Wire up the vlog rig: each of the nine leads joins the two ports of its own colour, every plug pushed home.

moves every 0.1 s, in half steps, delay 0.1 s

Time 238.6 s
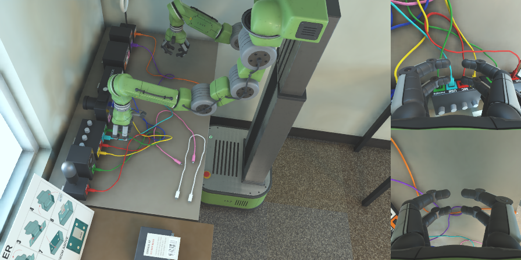C555 R499816576500600501599500483018t518483631i518517631m482517631r482483631e570778571 L451815455497598481489481403018t518517631i518483631m482483631r482517631e526771472

R567500435499410498500 L586500418512500497500
R568500432499412498500 L586500418512500497500
R570502431499412498500 L586500418510500498500
R573512428497412499500 L588502417510500498500
R571524429497416499500 L589500419510500498500
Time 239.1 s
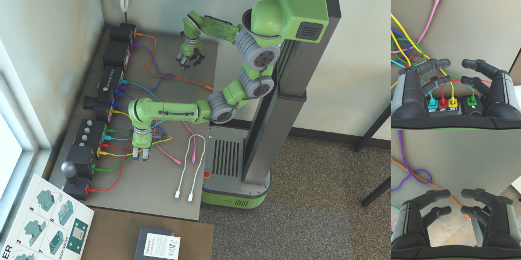C555 R516816559500600501581499559018t518483631i518517631m482517631r482483631e587775573 L473815434498600492489491401018t518517631i518483631m482483631r482517631e542774466

R564538438497430499500e537482545 L586498422510498498500e522500495
R554546450498450501500 L580500429510500498500
R534540469498472501500 L564500447505500498500
R515528485 L545502469504500498500
R505514496 L522500486
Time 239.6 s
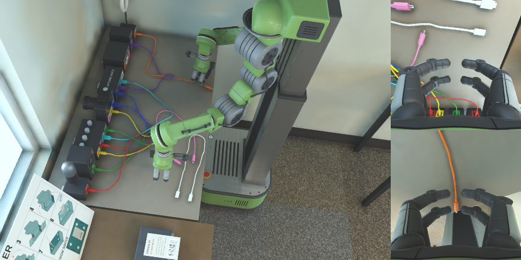C555 R529826545499600501545500590018t518483631i518517631m482517631r482483631e595773584 L493816417499600500489500401018t518517631i518483631m482483631r482517631e551774463

hold
hold
hold
hold
hold
R501504502
